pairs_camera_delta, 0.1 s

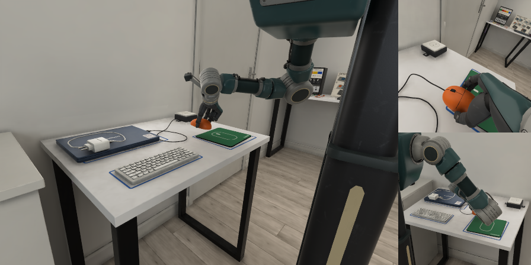R 13 -40 838, -35 82 45, 52 -23 82, 52, tips 15 14 124, 25 80 126, 6 82 125, -10 43 55, -22 42 51. Base. Camera 1027, 5 -95 -30

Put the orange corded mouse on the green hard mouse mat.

position x=+54 y=+7 z=+13 rotation rx=-0.1 ry=+1.6 rz=-1.7 grip=-15 thumb thumb_x=+3 thumb_y=+17 thumb_z=-3 index index_x=-2 index_y=-17 index_z=-3 middle middle_x=+0 middle_y=+0 middle_z=+0 ring ring_x=+0 ring_y=+0 ring_z=+0 little little_x=+0 little_y=+0 little_z=+0 | base forward=+0 left=+0 turn_left=+0.0
